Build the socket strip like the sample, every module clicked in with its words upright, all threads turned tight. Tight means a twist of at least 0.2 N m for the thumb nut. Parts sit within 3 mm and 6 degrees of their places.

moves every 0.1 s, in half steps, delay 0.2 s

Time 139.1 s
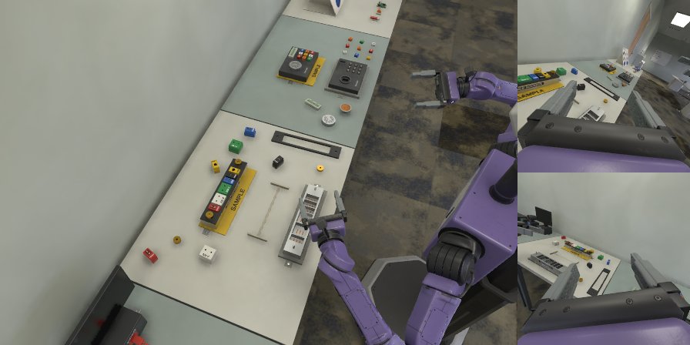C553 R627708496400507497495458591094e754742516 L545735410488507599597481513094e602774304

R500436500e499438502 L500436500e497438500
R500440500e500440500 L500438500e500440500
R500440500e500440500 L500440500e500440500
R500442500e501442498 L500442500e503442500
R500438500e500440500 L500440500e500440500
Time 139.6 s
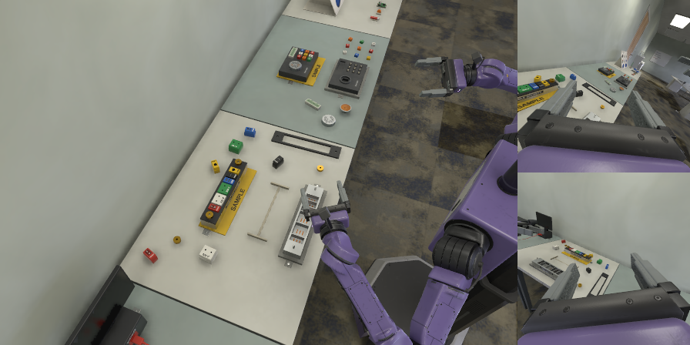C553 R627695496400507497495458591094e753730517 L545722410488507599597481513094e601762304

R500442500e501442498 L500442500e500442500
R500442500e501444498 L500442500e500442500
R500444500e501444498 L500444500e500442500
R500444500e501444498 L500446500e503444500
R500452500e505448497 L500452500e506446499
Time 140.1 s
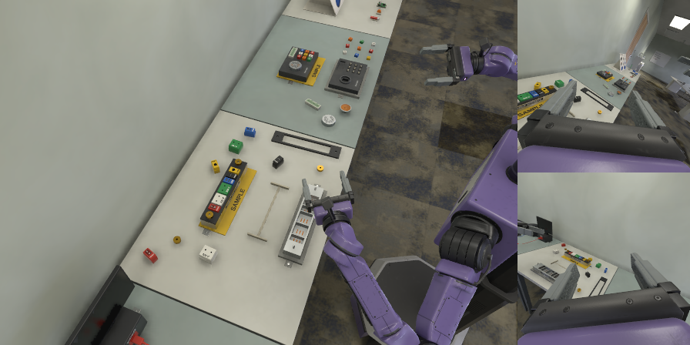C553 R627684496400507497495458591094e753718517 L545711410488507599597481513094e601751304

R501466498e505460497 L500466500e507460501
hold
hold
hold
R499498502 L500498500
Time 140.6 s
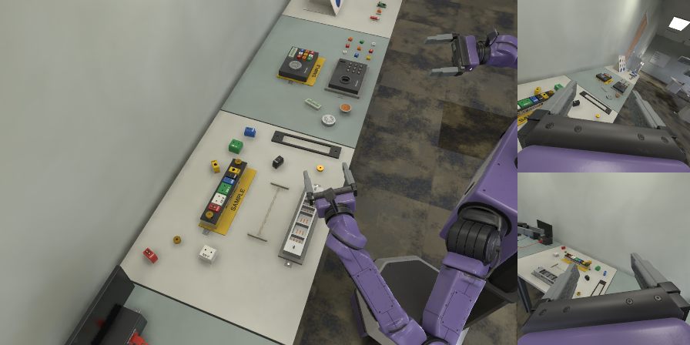C553 R627676496400507497495458591094e754711516 L545704410488507599597481513094e602743304

hold
hold
hold
B500500502
B501500509
B502500522
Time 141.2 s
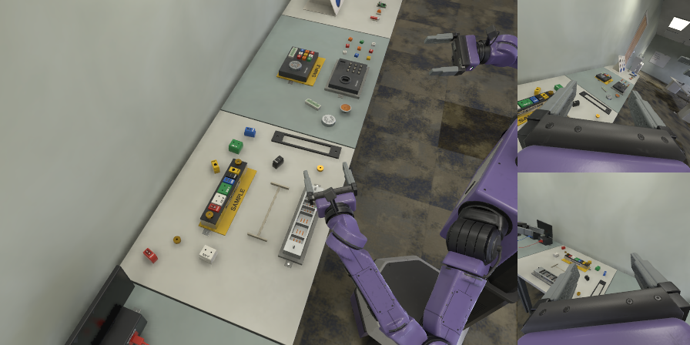C553 R627676496400507497495458591094e754711516 L545704410488507599597481513094e602743304

B504500536
R497500498 L498500496 B505500549
B506500559
R497500498 B507500568
B507501574
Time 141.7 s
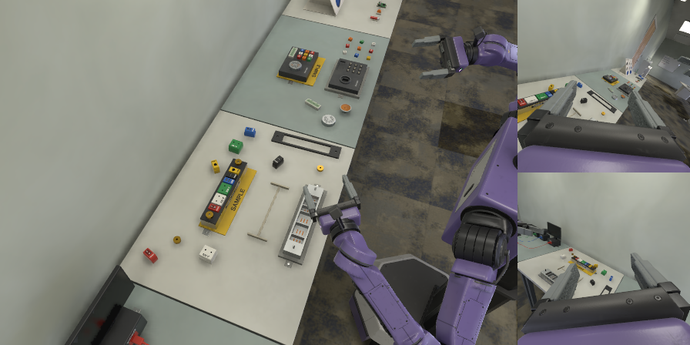C553 R613676489402507484483458589094e736711525 L544703392475507597595481526094e614743295

L501500498 B508501579
B508501581
B509501581
B508501579
B507501574
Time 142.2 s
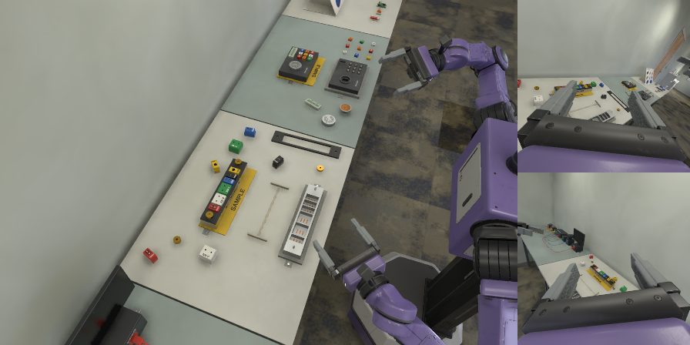C553 R587676467410507458459458581094e696711537 L548704355449507586584481551094e642744281

B506501567
B506500558
B505500548
B504500536
R500500503 L498500503 B503500523
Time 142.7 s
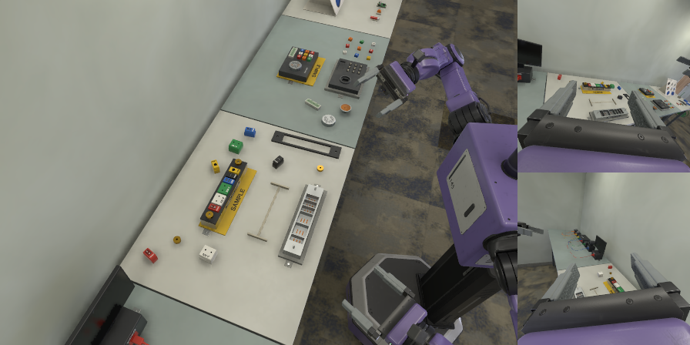C553 R572676445422507438441458570094e662711537 L559704327431507572570481568094e667744276

B501500510
R502500504 L499498504
hold
hold
hold
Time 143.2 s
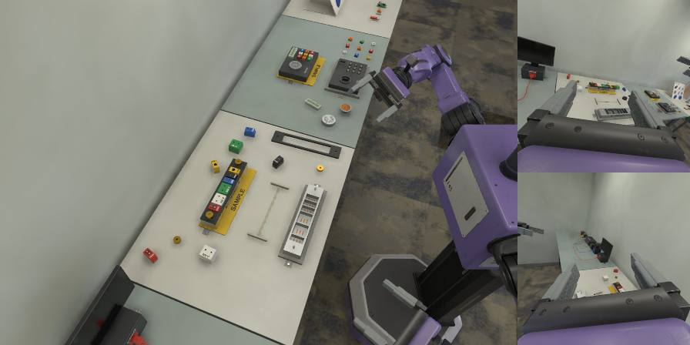C553 R570676441424507435439458567094e656711536 L561703322428507569567481571094e671743276

hold
hold
L500500500
hold
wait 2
R484518513503508492460
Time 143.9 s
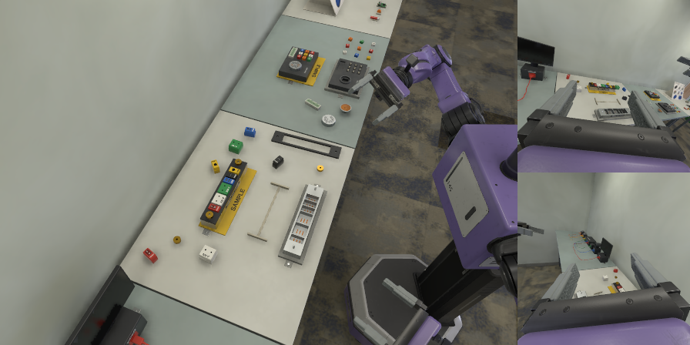C553 R570676441424507435439458567094e656711536 L561703322428507569567481571094e671743276

R469538529507516485460
R443566552509526476460
R424588570510534472479
R409606586508538468500
R402616594506542467500
R400620597503542467500
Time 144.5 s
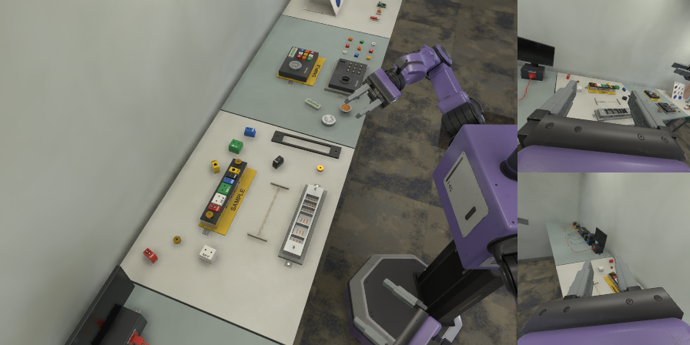C553 R561686449418519446443462573040e655711536 L561703322428507569567481571094e671743276

R400622597503542467500
R400622597501542467500
R400622597498542470500
R401620598497542472500
R401620598494540475500
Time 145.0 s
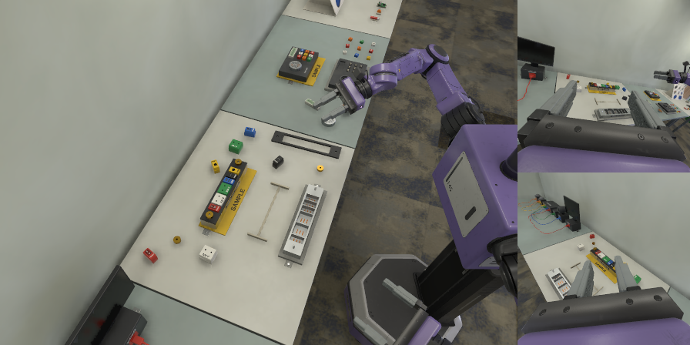C553 R541709467413539470458472586040e650710536 L561703322428507569567481571094e671743276

R401618598492540478500
R401618595491538480500
R401618595488538483500
R401618595488538486500
R401618595487538490500
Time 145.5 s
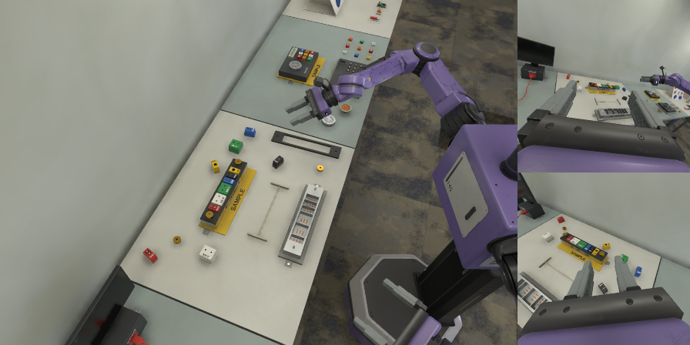C553 R522732486415552490478482596040e639706534 L561703322428507569567481571094e671743276

R402616594488536493500e418508468
R402616594487534497500e415518463
R404614592486534499500e410530456
R407612587486534502500e413536451
R414604580488534503500e416544445
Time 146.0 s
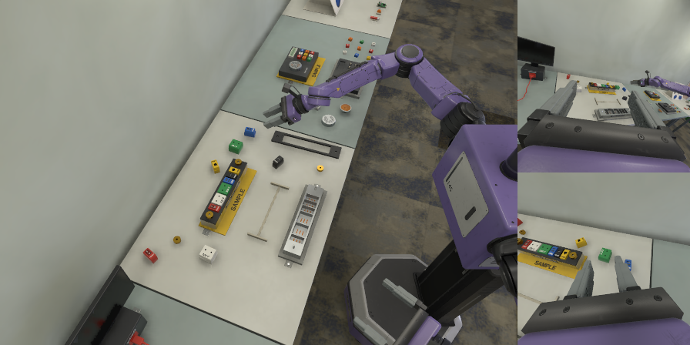C553 R502755504418558506501491600040e623708527 L561703322428507569567481571094e671743276

R430588565488530506500
R447566550491524508500
R468540531495516506500
hold
hold
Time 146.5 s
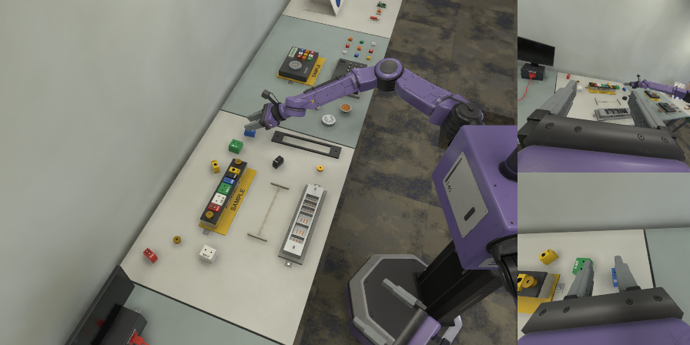C553 R488773517420557517520499598040e610715518 L561704322428507569567481571094e671744276

hold
hold
R502512507499502502500
R506524515
R509540520
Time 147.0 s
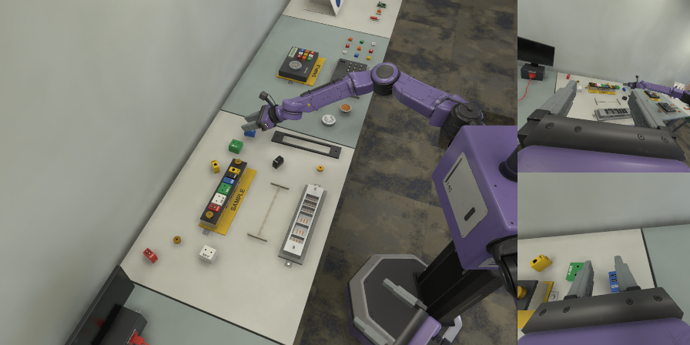C553 R486774518419556519523500597040e609716517 L561703322428507569567481571094e671744276

R509546520502502501500
R509548515502502501500
R504542508
R503530502
hold
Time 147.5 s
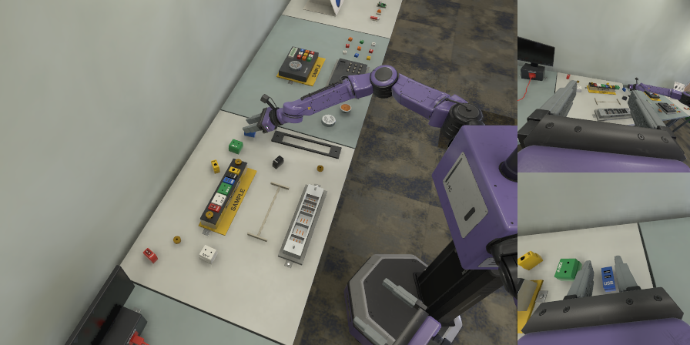C553 R488782522419555520524500597040e610720517 L561703322428507569567481571094e671744276

hold
R500502500500500500471
R500500500
hold
hold
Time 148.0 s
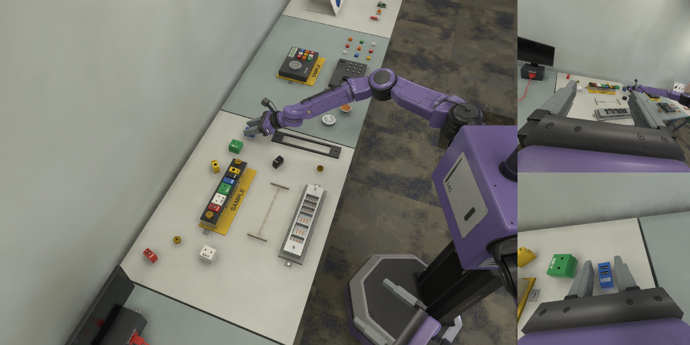C553 R488785522419555520524500597021e609721517 L561703322428507569567481571094e671744276

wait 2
R500478500
R502454497500502500500
R511420480
R524402460500504500500
R540404427500504500500
